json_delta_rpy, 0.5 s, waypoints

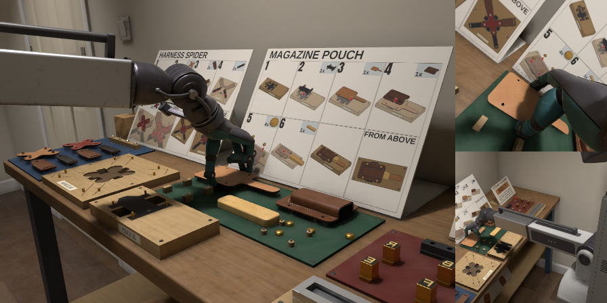R 852 -52 17, 0 1 -100, 99 13 0, 79, tips 15 2 122, 24 96 122, 6 96 123, -9 30 75, -17 31 66. Base. Camera 385 -740 306, 54 80 -28, 82 -57 -6

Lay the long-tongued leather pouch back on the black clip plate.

{"arm": {"position": {"x": 0.2, "y": 0.5, "z": 16.4}, "rotation": {"roll": -0.2, "pitch": -0.1, "yaw": 0.5}, "grip": 0.69, "thumb": {"thumb_x": 0.8, "thumb_y": 14.7, "thumb_z": -0.1}, "index": {"index_x": -0.2, "index_y": -6.2, "index_z": 1.5}, "middle": {"middle_x": -0.1, "middle_y": -8.3, "middle_z": 0.1}, "ring": {"ring_x": 0.1, "ring_y": -1.8, "ring_z": -6.8}, "little": {"little_x": 1.0, "little_y": -0.4, "little_z": -6.2}}}
